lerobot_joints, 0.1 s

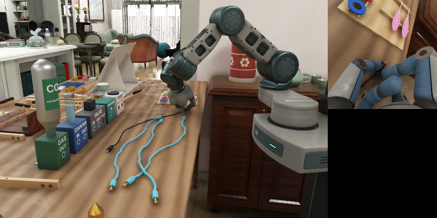R joints 96 -100 46 98 60 47 172, 341 -362 19, -36 -61 -71, -86 50 0, 6, tips 0 -16 159, 21 0 125, 0 9 158, 23 0 99. Torso joints 518. Base. Camera 616 820 380, -14 -95 -29, -99 15 0
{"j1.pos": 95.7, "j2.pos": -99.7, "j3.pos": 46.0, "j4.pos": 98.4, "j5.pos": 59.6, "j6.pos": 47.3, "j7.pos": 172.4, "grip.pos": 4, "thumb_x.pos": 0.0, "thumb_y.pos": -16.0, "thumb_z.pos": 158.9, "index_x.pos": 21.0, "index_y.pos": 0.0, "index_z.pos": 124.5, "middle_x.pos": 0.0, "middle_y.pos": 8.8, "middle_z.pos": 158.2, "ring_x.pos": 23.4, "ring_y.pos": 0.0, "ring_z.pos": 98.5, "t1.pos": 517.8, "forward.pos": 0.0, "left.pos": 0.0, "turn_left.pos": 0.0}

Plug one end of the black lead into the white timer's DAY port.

{"j1.pos": 98.1, "j2.pos": -102.0, "j3.pos": 46.7, "j4.pos": 97.9, "j5.pos": 59.6, "j6.pos": 47.9, "j7.pos": 173.2, "grip.pos": 0, "thumb_x.pos": 0.0, "thumb_y.pos": -10.7, "thumb_z.pos": 156.8, "index_x.pos": 21.2, "index_y.pos": 0.0, "index_z.pos": 124.8, "middle_x.pos": 0.0, "middle_y.pos": 0.7, "middle_z.pos": 153.8, "ring_x.pos": 23.7, "ring_y.pos": 0.0, "ring_z.pos": 97.9, "t1.pos": 520.3, "forward.pos": 0.0, "left.pos": 0.0, "turn_left.pos": 0.0}
